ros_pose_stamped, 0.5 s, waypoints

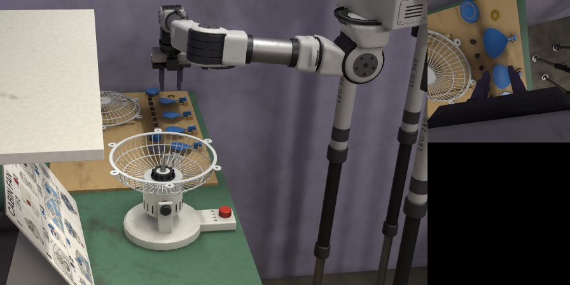R 469 -522 100, -7 -14 -99, -94 35 1, 38. Base. Camera 1358 1205 930, -46 -76 -46, -87 50 4
pose: {position: {x: 0.4692, y: -0.5218, z: 0.1004}, orientation: {x: 0.570, y: -0.818, z: 0.040, w: 0.068}}
gripper: {position: 0.0383}
base: {forward: 0.0000, left: 0.0000, turn_left: 0.000}

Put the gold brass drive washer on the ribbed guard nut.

pose: {position: {x: 0.4136, y: -0.6270, z: 0.0582}, orientation: {x: 0.673, y: -0.733, z: 0.065, w: 0.072}}
base: {forward: 0.0001, left: 0.0000, turn_left: 0.000}
